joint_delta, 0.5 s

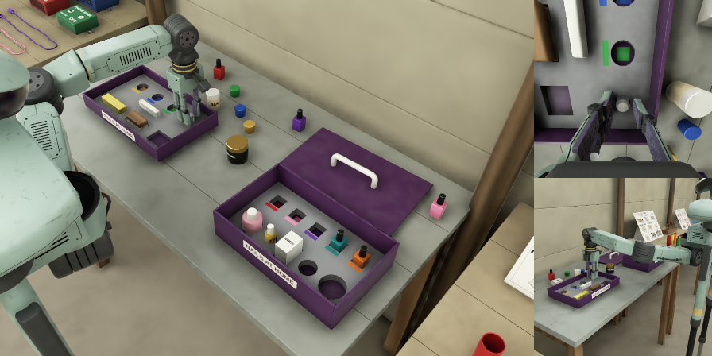R joints -78 101 87 87 79 93 76, 694 310 44, 0 1 -100, 100 7 0, 31. Torso joints 572. Base. Camera 96 -632 914, 48 51 -71, 73 -68 1

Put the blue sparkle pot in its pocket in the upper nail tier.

R539529481445477532508519 B500500500
